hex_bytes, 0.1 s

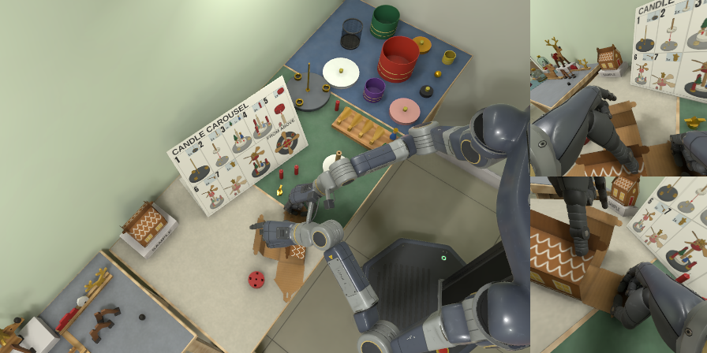R 39 1368 509, -7 94 -34, -98 -1 18, 0, tips 18 36 105, 18 58 107, 7 44 73, -10 40 64, -22 39 59. L -49 1268 435, -19 92 34, 98 19 4, 87, tips 14 28 116, 15 -106 124, 6 -44 74, -10 -40 66, -21 -39 59. Base. Camera 1363, -5 90 43, 100 5 0

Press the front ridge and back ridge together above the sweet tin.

800800800800800800F8B8008008008008008008008008008008008008008008007F68038307678067C72168077EE80B800800800800800800800800800800800800800800800
